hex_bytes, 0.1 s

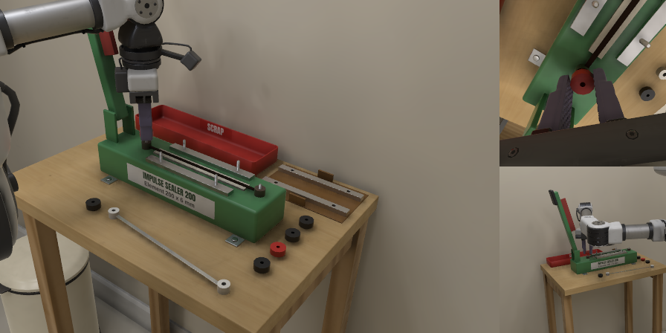R -168 388 804, 0 100 0, 21 0 -98, 24. Base. Camera 487, 2 49 87, 100 -5 0

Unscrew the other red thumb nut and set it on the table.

8068647957FF800883FFF800800800
